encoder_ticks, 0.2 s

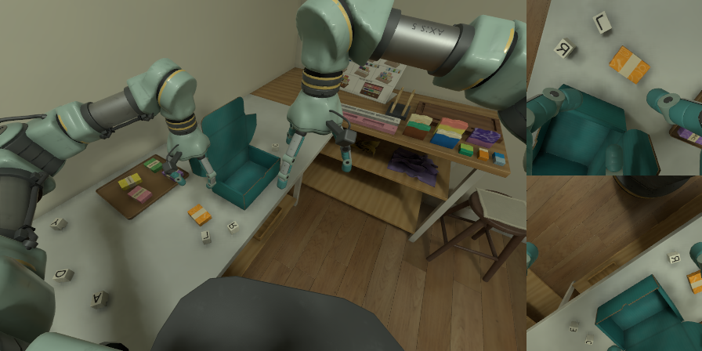R joints 108 14 -84 94 -114 122 131, 452 -6 1082, 0 0 -100, 0 100 0, 142, tips 0 -82 147, 71 41 147, -71 41 147. L joints 84 50 -71 111 -137 132 134, 461 262 975, 0 0 -100, -54 84 0, 67, tips 0 42 147, 35 -21 147, -36 -20 146. Torso joints 334. Base. Camera 106 18 1372, 70 14 -70, 19 -98 0
3274,2206,1089,3121,753,3432,3538,142,0,-82,147,71,41,147,-71,41,147,3006,2617,1240,3308,484,3554,3577,67,0,42,147,35,-21,147,-36,-20,146,334,0,0,2048

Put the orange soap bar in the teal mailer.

3274,2207,1088,3121,753,3432,3537,142,0,-82,147,71,41,147,-71,41,147,2930,2654,1245,3343,474,3488,3570,68,0,42,147,36,-21,147,-36,-21,146,334,0,0,2048
